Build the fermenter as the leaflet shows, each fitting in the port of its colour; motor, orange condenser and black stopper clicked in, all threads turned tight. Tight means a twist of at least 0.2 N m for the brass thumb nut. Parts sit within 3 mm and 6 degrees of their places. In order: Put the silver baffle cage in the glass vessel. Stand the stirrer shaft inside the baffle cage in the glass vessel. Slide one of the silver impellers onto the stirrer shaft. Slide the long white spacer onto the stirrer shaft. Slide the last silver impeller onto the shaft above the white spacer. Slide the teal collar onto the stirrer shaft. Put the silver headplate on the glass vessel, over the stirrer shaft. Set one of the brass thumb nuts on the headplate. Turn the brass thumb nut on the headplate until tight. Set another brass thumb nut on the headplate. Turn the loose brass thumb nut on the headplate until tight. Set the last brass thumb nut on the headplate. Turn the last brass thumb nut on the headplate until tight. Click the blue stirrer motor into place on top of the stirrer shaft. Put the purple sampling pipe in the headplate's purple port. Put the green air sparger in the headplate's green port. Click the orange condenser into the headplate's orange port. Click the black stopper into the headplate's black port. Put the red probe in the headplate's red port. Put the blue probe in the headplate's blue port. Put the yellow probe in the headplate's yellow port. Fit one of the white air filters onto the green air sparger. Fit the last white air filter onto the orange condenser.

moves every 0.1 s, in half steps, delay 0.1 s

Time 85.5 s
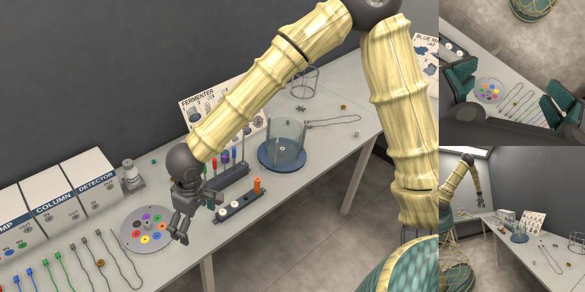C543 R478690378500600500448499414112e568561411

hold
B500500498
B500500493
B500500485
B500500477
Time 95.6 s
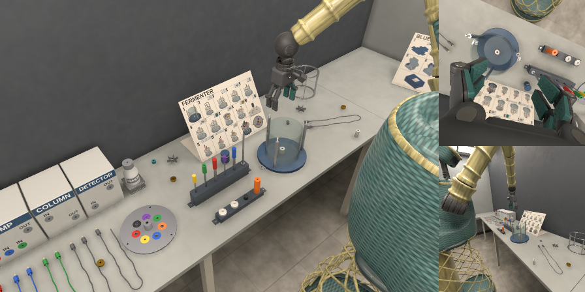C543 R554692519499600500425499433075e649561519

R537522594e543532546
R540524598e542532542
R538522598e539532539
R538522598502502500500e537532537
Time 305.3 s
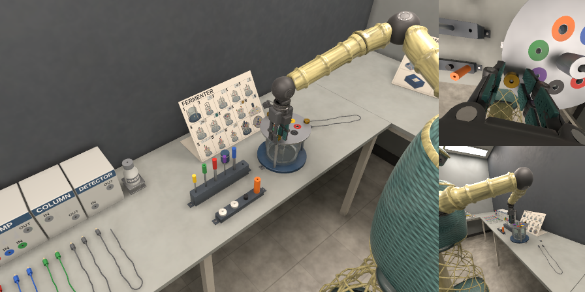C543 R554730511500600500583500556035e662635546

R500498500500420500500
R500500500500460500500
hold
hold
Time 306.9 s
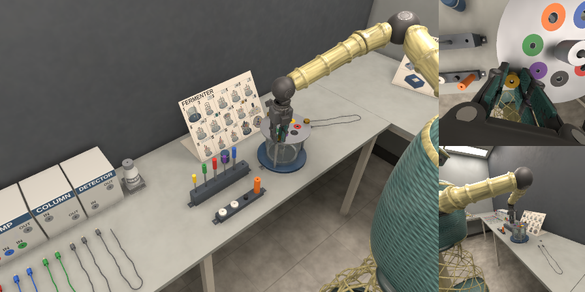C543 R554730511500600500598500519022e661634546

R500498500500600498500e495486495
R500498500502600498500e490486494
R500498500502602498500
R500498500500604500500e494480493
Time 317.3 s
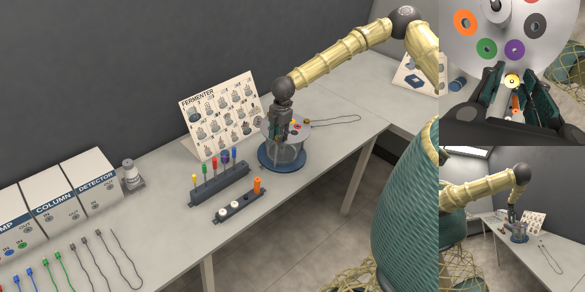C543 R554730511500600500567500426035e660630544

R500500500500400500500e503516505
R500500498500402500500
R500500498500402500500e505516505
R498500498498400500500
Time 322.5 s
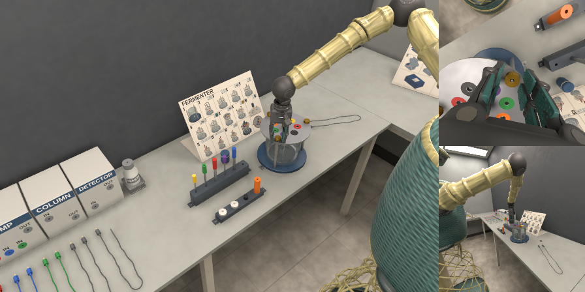C543 R554730510500600500400500498036e655615538

R500498498500396500500e509526512
R500500498500396500500e506526511
R500500498500396500500e508526510
R500500500500396500500
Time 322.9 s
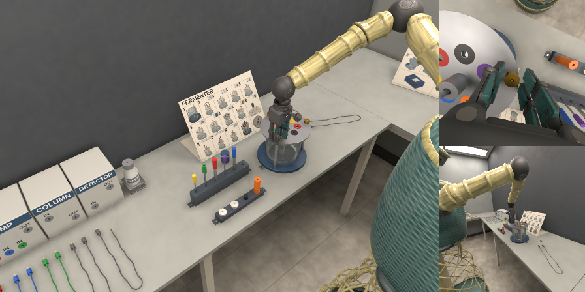C543 R554730510500600500432500427036e657622541

R500500500500396500500e506522509
R500500498500396500500e508526510
R500500500500396500500
R500500500500398500500e506520507
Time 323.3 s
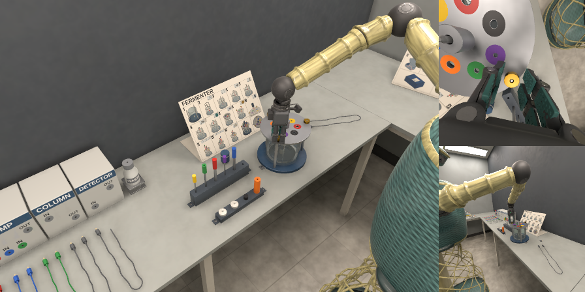C543 R554730510500600500504500400036e659627543

R500500498500398500500
R500500498500396500500e506520507
R500500500500396500500
R500500500498398500500e508518507
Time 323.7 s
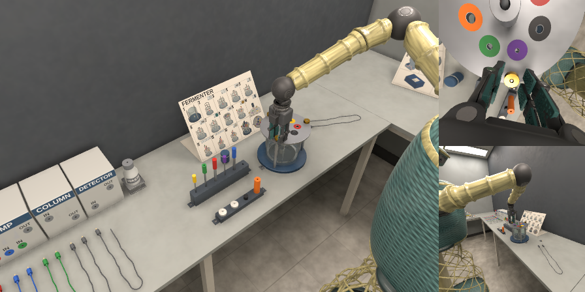C543 R554730510500600500574500433036e660631544

R500498500498400500500e508520507
R500500500500402500500e501518504
R498500498500402500500
R500500498500402500500e503514503
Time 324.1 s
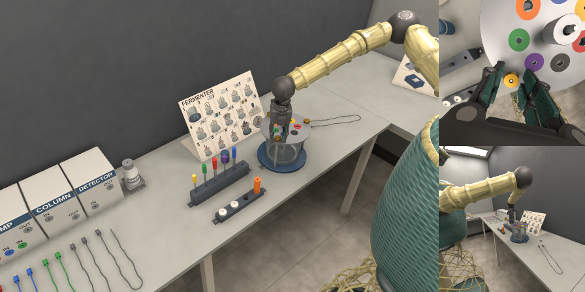C543 R554730511500600500600500503036e661634546

R500500498500400500500
R500500500500400500500e505516505
R500498500500402500500
R500500498498420500500e505510503
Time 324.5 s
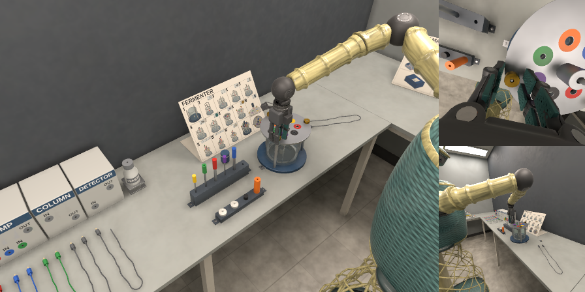C543 R554730511500600500570500571036e662637546

R500500498500460500500
R500502500500490500500
hold
R500500500500500500464
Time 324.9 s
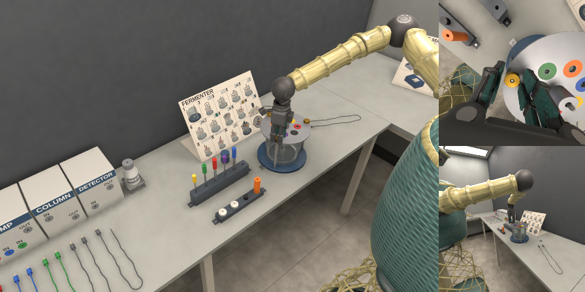C543 R554730511500600500540500592036e662638547

R500498500
hold
hold
hold
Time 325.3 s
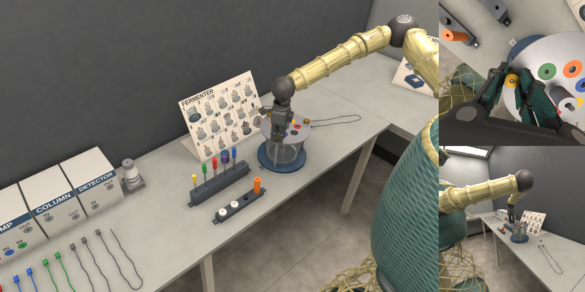C543 R554730511500600500540500592023e662638547

hold
R500500498500520500500
R500500500500560500500e498496498
R500500500500588500500e498496498
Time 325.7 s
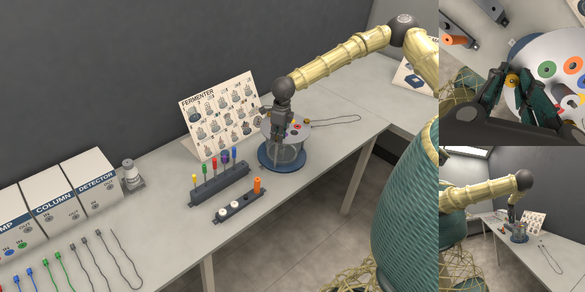C543 R554730511500600500551500586023e662638546

R500500500500598500500
R500498500500600500500e497486497
R500498500502598500500e500490498
R500498500502598500500
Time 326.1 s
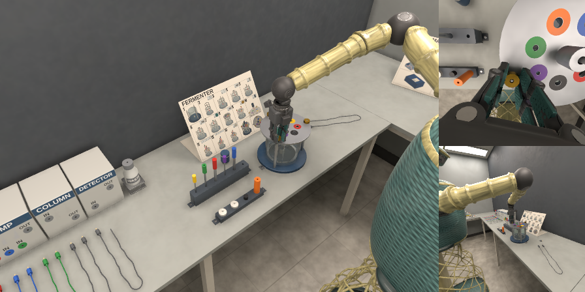C543 R554730511500600500596500529023e662636546

R500498500502600500500e495484495
R500498500502600500500
R500498500500600498500e495484495
R500498500500602498500e495486495
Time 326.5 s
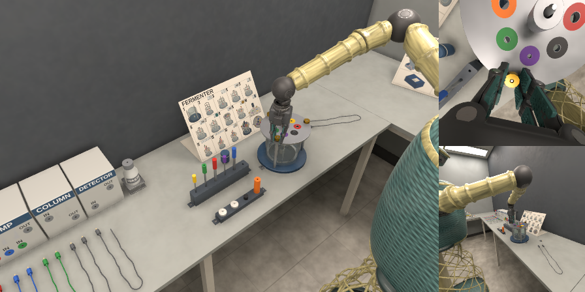C543 R554730511500600500589500455023e661632545

R500498500502604498500e495484495
R500498500502604498500
R500498500500604498500e494476493
R500498500500604498500e492484493
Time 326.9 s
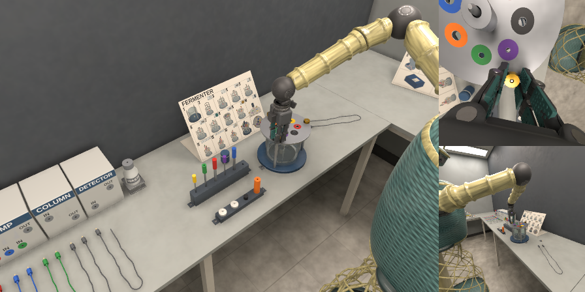C543 R554730511500600500531500405023e660629544

R500498500500602498500e494480493
R500498500500604500500e492480492
R500498500500604500500
R500498500500604498500e492476490
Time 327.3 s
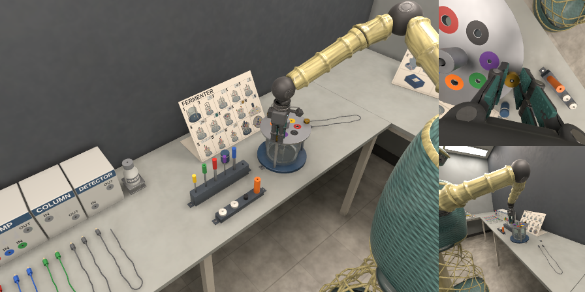C543 R554730511500600500454499411023e659624542

R500498500500604498500e492478490
R500498500502604500500e492476490
R500498500502604500500
R500498500502604500500e486470485
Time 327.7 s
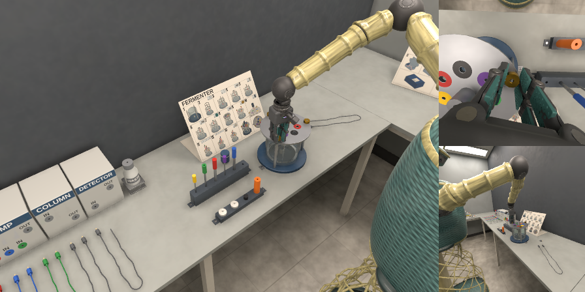C543 R554730510499600500404499470023e657619540

R500498500502600498500
R500498500500566498500
R500498500500528500500e497494497
hold
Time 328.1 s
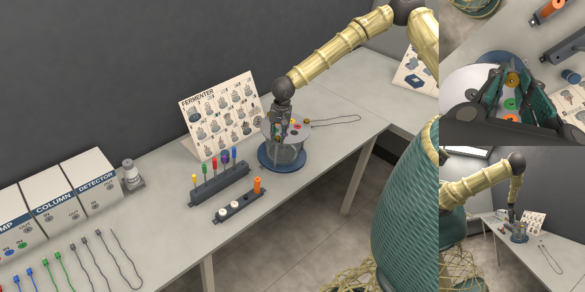C543 R554730510500600500403500525023e654613537

hold
R500498500500506500513
hold
hold
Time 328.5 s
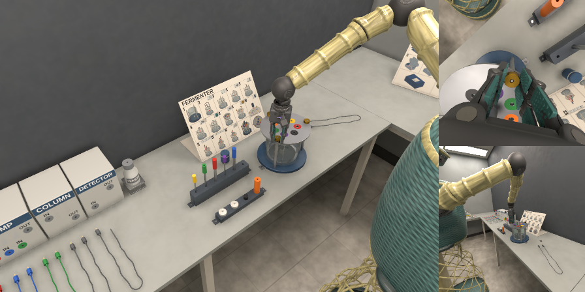C543 R554730510500600500403500526033e654614537

hold
R500498500
R500486500
R498470498500500500528
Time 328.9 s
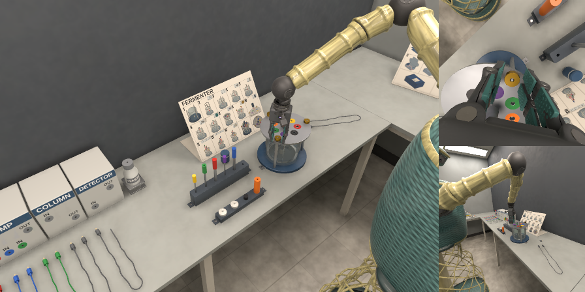C543 R554730511500600500404500528036e654613537

R478458503500492500500e497490495
R453456508500482500500e480500494
R429476513500472500500e456514493
R416498516500466500500e437530491
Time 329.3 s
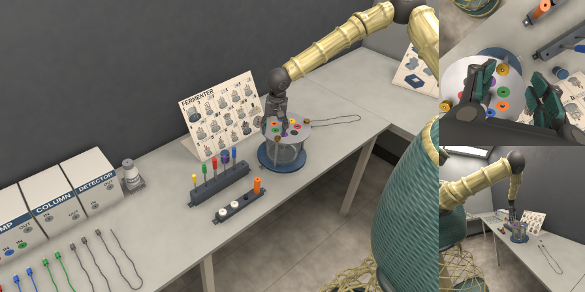C543 R547721512499600500402500519064e653611536

R412518517500464500500e428542491
R412528517500464500500e426548490
R412540517500464502500e426556490
R413552515502466502500e428562487
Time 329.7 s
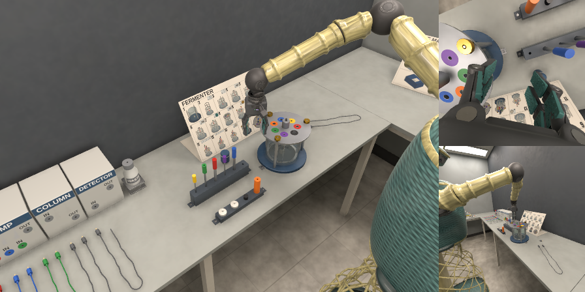C543 R527725517500600499400500491064e638620534

R416562516502466502500e425570484
R418566516500466502500
R421564515500468502500
R429558513502472502500
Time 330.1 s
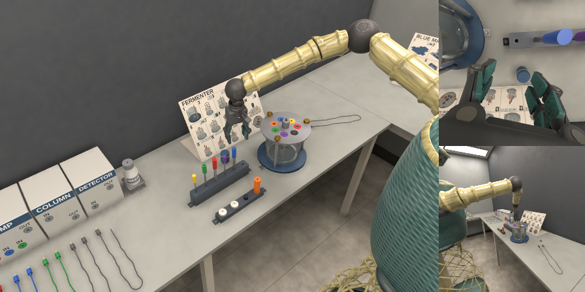C543 R509738521501600499406500466064e622635531

R445546510502478502500
R463532508501484504500e471540488
R481518506501492504500e489524496
R495506503502498502500e493508497
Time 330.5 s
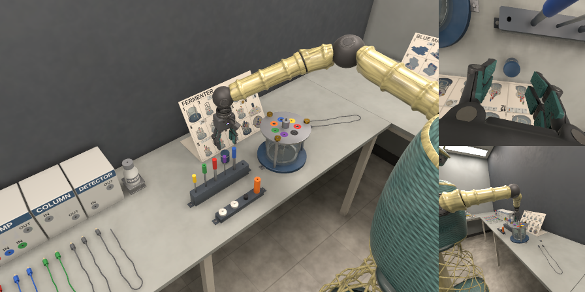C543 R498747523500600499412500453064e610646526

hold
hold
R502518500
R504540499
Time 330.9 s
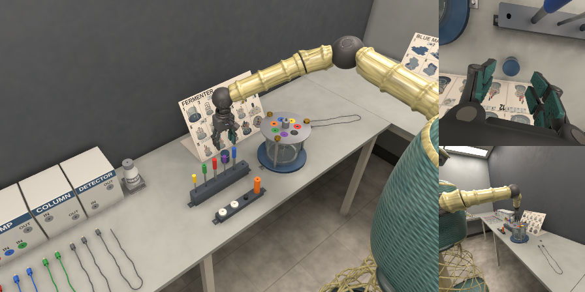C543 R498748523500600500412500452064e610647526

R502556500
R500556500e494536499
R500550500e498536500
R502542500
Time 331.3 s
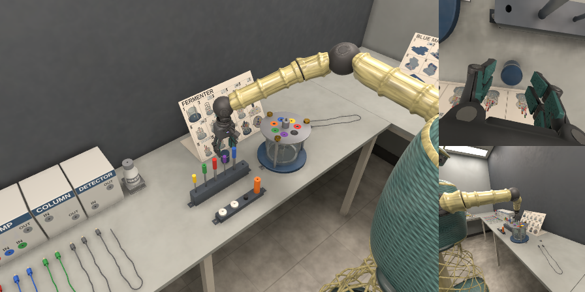C543 R498760523500600500412500452064e608653525

R502534498
R500526498
R498514500
R500504500
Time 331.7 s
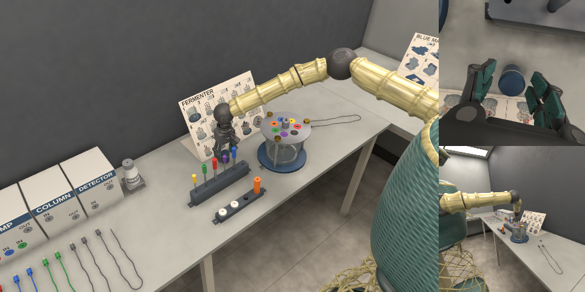C543 R498767523500600500412500452064e607658525

hold
R500498500500498500460
R500498500500498500460
R500500498500500500460
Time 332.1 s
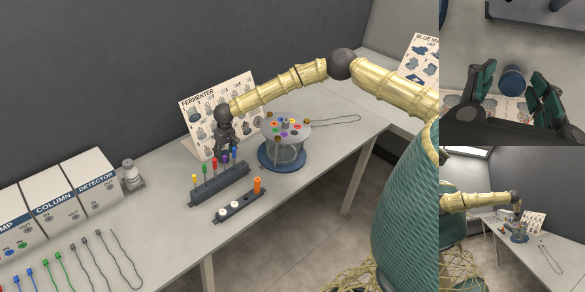C543 R498767523500600500412500452056e607658525

R500500500500500500460
R500500500500500500490
R500500500500500502490
R500500500500500502490
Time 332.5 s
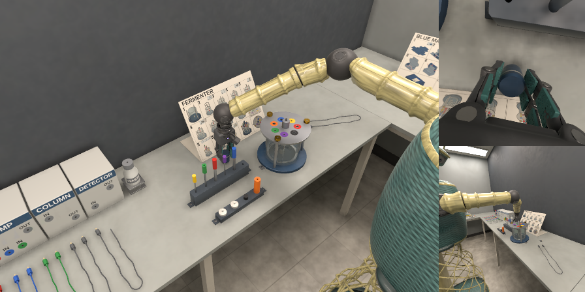C543 R498767523500600500412500452040e607658525

R500500500500500500500
hold
hold
hold
